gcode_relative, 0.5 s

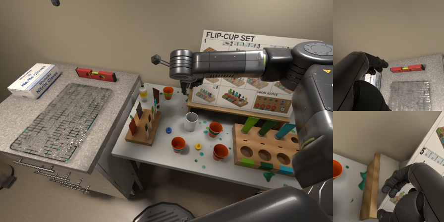R 507 -250 177, 5 -4 -100, 67 -74 7, 28, tips 15 25 124, 24 68 126, 6 69 125, -10 40 66, -21 39 60. L 583 92 513, 0 0 -100, -100 0 0, 96, tips 15 12 123, 21 -106 124, 4 -106 125, -13 -107 122, -28 -104 102. Base. Head -17 50. Camera 71 -24 617, 61 -19 -77, -29 -96 0

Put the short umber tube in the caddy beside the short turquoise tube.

T1 G91 G1 X71.2 Y90.2 Z-0.6 A1.2 B1.7 C-3.1 S28.6
T2 G91 G1 X-0.2 Y0.8 Z0.1
